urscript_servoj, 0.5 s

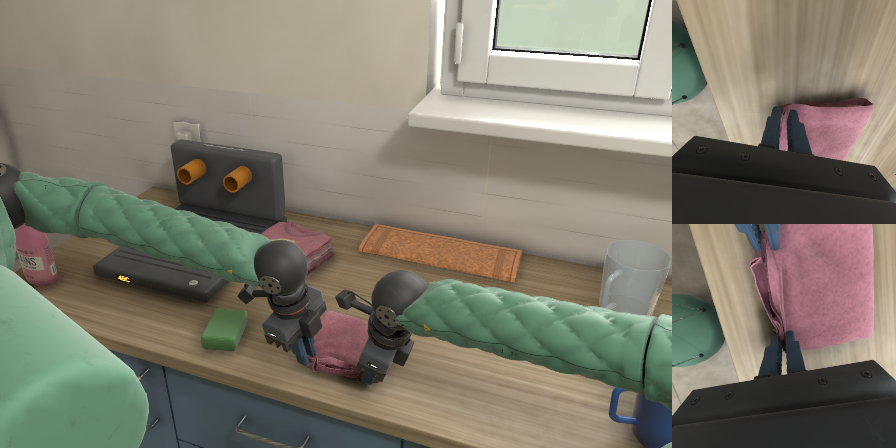R joints 109 46 -107 126 -89 60 -14, 647 -77 19, 19 31 -93, 98 2 21, 8. L joints 107 38 -104 123 -92 75 163, 650 48 18, 20 -7 -98, 95 -21 21, 11. Torso joints 512. Camera -114 -372 744, 80 37 -47, 41 -91 -2
servoj([1.9023, 0.8112, -1.8714, 2.1981, -1.5602, 1.0450, -0.2362]) # right
rq_move(237) # right
servoj([1.8694, 0.6648, -1.8116, 2.1520, -1.6111, 1.3057, 2.8440]) # left
rq_move(230) # left
set_torso([0.512])

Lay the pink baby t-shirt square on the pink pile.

servoj([1.8998, 0.8084, -1.8711, 2.1914, -1.5681, 1.0426, -0.2384]) # right
rq_move(241) # right
servoj([1.8671, 0.6615, -1.8134, 2.1442, -1.6173, 1.3055, 2.8400]) # left
rq_move(242) # left
